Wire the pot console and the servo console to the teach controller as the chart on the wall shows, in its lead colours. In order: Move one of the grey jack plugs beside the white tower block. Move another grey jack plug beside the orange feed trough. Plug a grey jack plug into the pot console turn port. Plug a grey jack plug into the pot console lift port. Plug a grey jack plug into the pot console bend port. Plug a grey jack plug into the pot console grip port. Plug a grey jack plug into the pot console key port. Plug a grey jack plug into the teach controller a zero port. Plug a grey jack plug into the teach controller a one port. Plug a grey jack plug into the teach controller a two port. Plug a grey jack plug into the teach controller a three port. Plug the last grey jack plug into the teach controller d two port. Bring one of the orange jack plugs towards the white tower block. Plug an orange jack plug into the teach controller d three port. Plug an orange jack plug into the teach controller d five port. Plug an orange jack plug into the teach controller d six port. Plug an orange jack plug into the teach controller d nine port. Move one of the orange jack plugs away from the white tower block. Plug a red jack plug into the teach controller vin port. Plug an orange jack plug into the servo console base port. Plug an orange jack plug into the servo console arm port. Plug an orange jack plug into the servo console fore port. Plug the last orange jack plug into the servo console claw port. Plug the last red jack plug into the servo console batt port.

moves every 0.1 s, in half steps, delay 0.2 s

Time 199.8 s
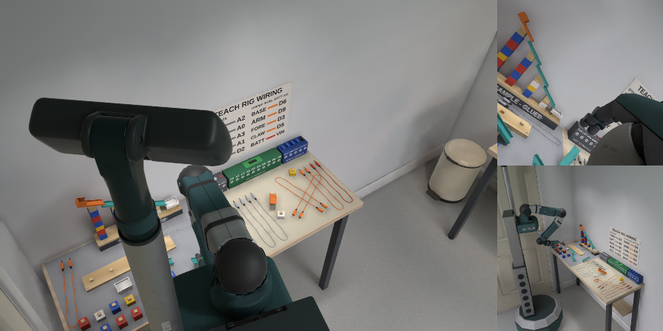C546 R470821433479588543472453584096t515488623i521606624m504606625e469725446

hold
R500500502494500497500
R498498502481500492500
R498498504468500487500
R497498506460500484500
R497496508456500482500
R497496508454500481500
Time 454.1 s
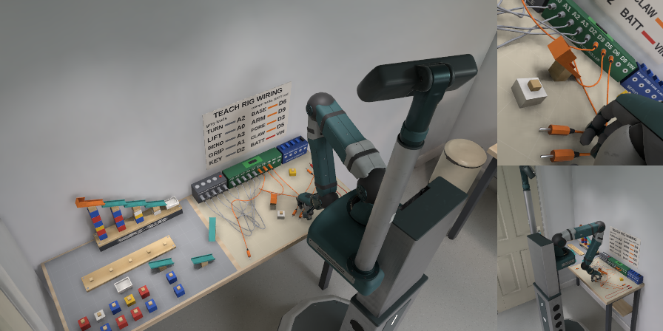C546 R565865527500600500461500592015t517525606i517569608m506543574e566730534

R492508498
R498504500i500495500
R504502501i500495500
R506502501500502500500
Rt500501500i500496500
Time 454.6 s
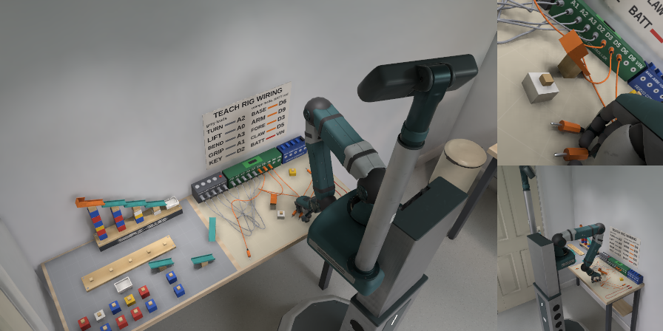C546 R564867527500600500459500591008t517530606i518563607m506543574e565733534

Rt500502500i500496500
Rt500503500i500496500
Ri500500501
Rt501505498i501495498m500500499
Rt502511494i502489494m500500497
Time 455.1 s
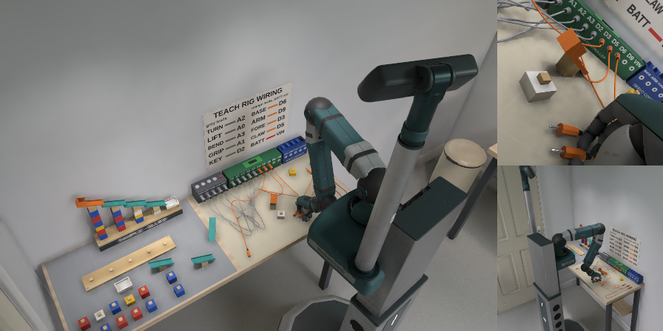C546 R564867527500600500460499592004t517533606i518559608m506543574e565733534

Rt502516491i503485491
R500498500t502514493m500500497
Ri502488494m500500497
Ri502488494m500500497
Rt501513493i502487493m500500497
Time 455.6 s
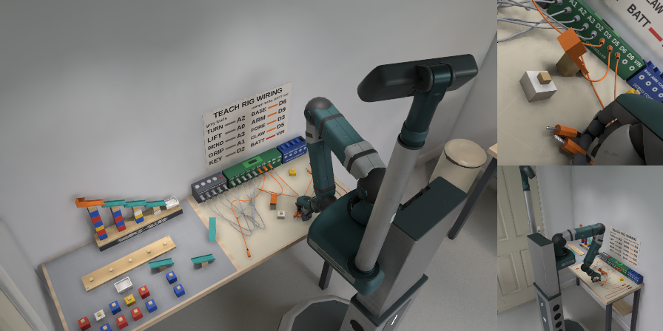C546 R564867527500600500460500592000t518537604i520556606m506543570e565733534

Ri501486492m500500497
hold
Rt502514492i503485491m500500497
hold
hold
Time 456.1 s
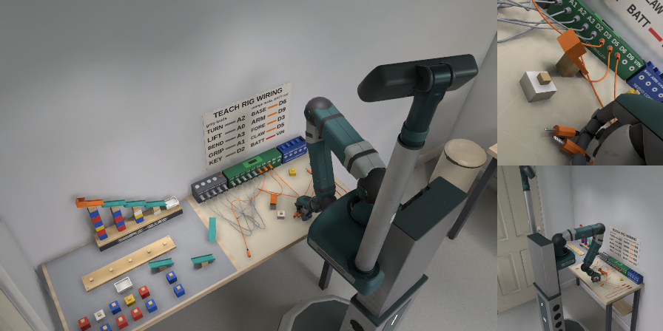C546 R564867527500600500460500592000t518537605i520556607m507543565e565733534

Rm500501498
hold
R502500499
hold
hold
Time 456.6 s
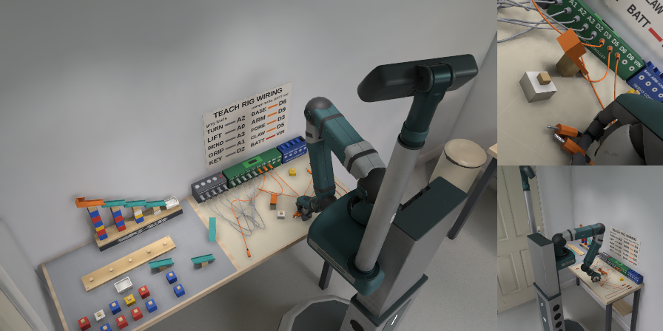C546 R564866527500600500460500592000t518537605i519556607m507544563e565733534

hold
Ri503485491m500501500
Rt501511494i502488493m500500501
Rt500502498i501497497m500500506
Rt500495502i499505500m500498508
Rt500493503i496507500m500500506
